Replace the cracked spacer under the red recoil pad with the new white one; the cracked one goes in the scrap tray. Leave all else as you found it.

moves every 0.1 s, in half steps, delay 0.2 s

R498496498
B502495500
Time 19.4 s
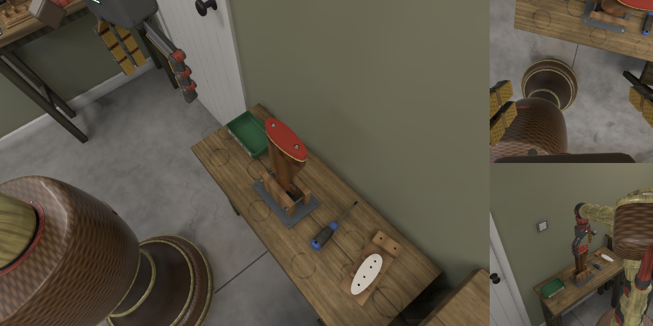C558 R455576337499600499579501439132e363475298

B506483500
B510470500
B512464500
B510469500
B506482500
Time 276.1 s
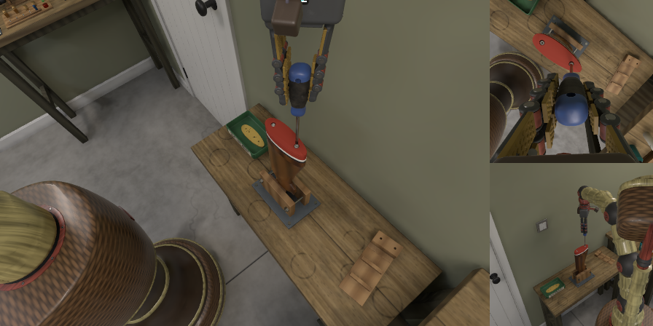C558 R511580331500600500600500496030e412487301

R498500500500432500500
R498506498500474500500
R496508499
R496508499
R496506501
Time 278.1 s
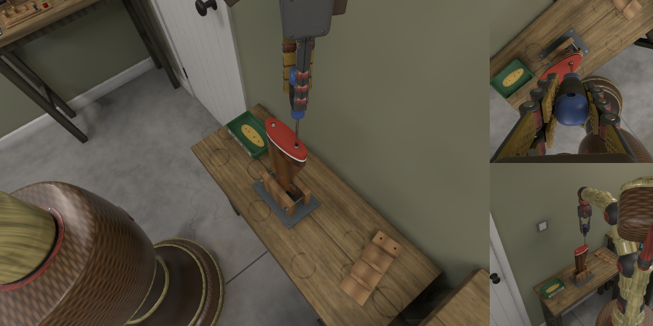C558 R511582331500600500491500400030e413488301

R496508499502620500500
R496508501502618500500
R496508501502618500500
R496508501502618500500
R496508501502618500500
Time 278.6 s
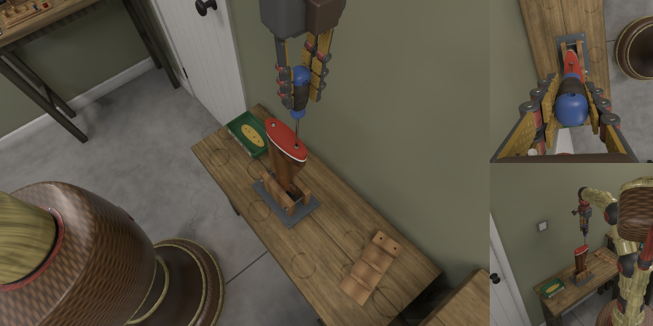C558 R511582331500600500404500471030e413488301

R496508501502618500500
R496508501502620500500
R496508499502620500500
R496506499502610500500
R496498501502570500500
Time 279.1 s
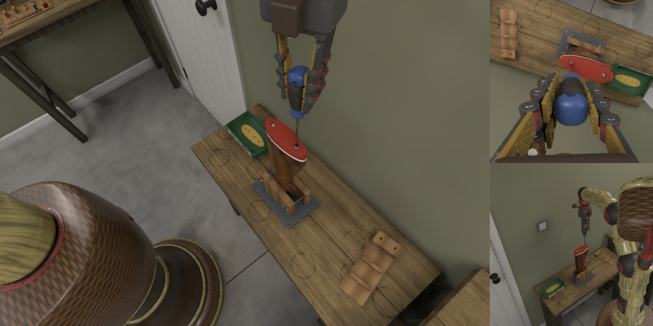C558 R511582331500600500422500562030e413488301

R496490501500520500500
R496486501500458498500
R494486499500412498500
R493490497500390500500
R496494499500384500500
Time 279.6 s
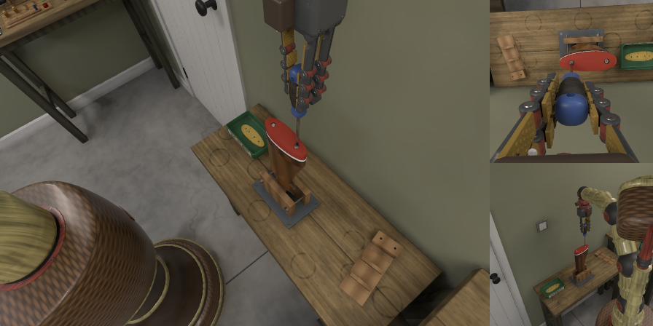C558 R511581331500600500427501568030e412487301

R498498498500384500500
R498498498500384500500
R498496500498384500500
R498494500498384498500
R496496499500382498500
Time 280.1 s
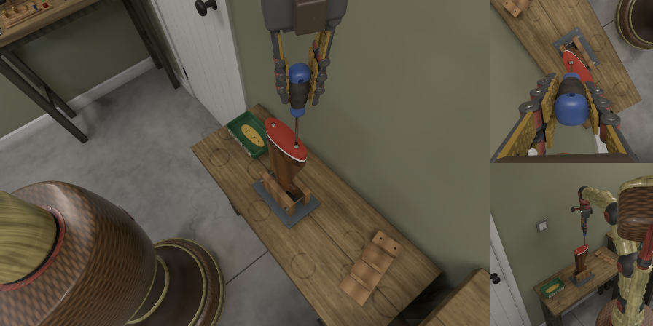C558 R511580331500600501402500480030e412487301

R496496499500382500500
R496496499498384500500
R498496500498384500500
R496496501500384500500
R496496499500384498500
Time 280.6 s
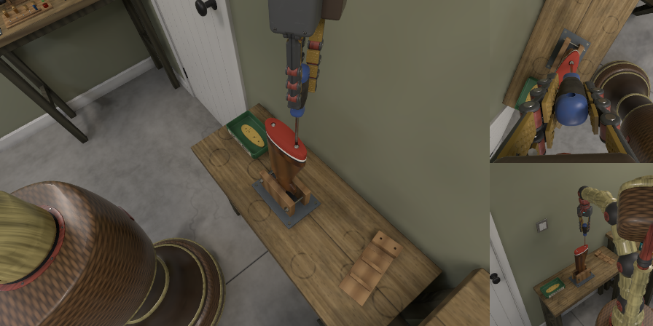C558 R511580331499600500482500402030e412487301

R496496499500384498500
R496496499498384498500
R498496500498384500500
R498496500498382500500
R496496501500382500500
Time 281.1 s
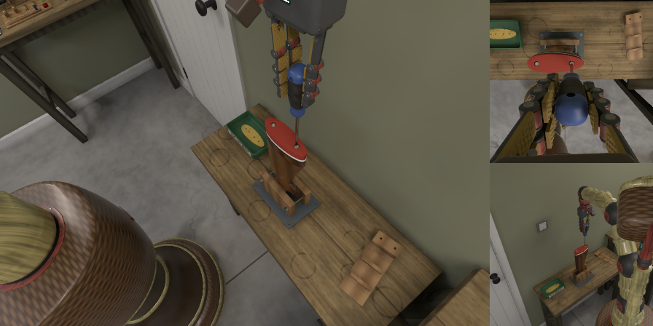C558 R511580331500600500570500428030e412487301

R494496499500384498500
R496496499500384498500
R496496499500392498500
R498500500498432500500
R498504500500474500500
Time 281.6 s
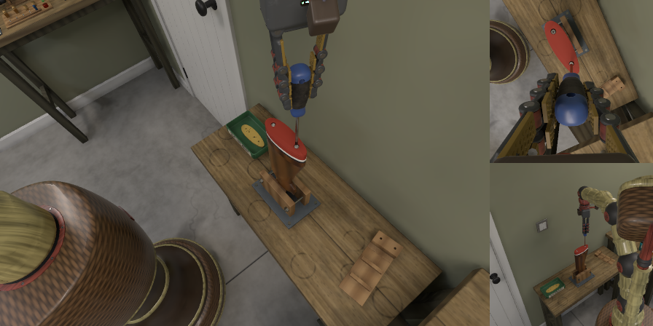C558 R511580331500600500596500527030e412487301

R498508500
R496510499
hold
hold
R498508500500500500500
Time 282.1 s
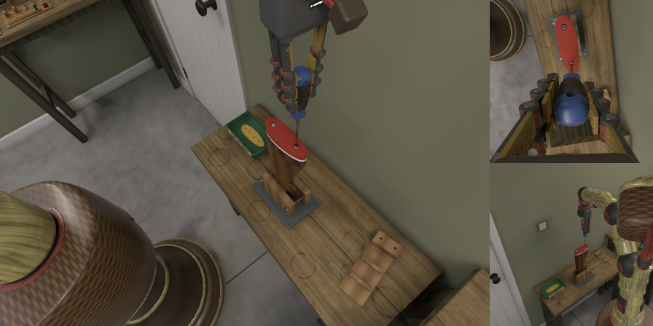C558 R511582331500600500589500546030e413487301

hold
R496508501500508500500
R496508499502544500500
R496510499502586500500
R496510499502608500500
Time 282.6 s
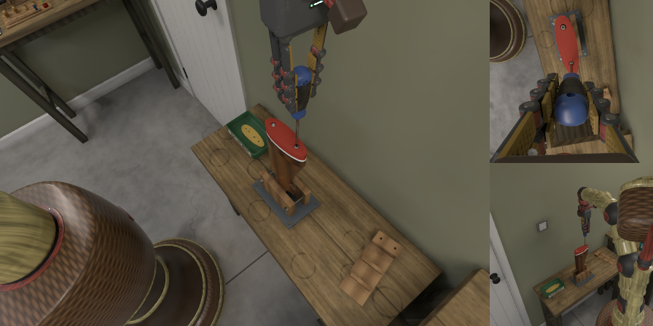C558 R511582331500600499594501535030e413488301

R496510501502612500500
R496510501502610500500
R496510499502610500500
R496510499502612500500
R498510498502612500500
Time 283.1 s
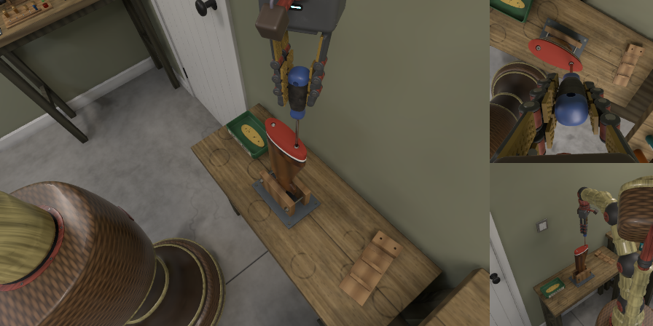C558 R511582331500600499581500441030e413488301

R498510498502612500500
R496510499502612500500
R496510499502612500500
R496510499502608500500
R496510499502588500500
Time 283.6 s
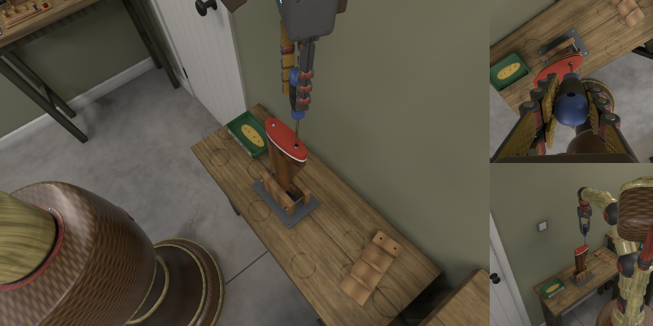C558 R511582331500600499493499400030e413488301

R496512499502566500500
R496512499502556500500
R496512501502554500500
R496512501502554500500
R496512501502552500500
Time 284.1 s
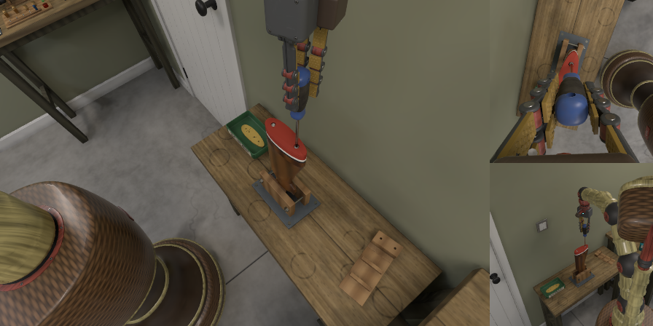C558 R511582331500600500439500421030e413488301

R496512501502552500500
R496512501502554500500
R496512501502554500500
R496512499502554500500
R496512499502554498500
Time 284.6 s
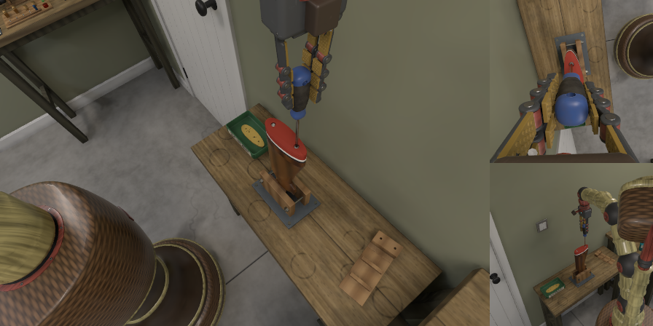C558 R511582331499600499409499458030e414488301

R496512499502552498500
R496512501502552500500
R496512501502554500500
R496512501502554500500
R496512499502554498500
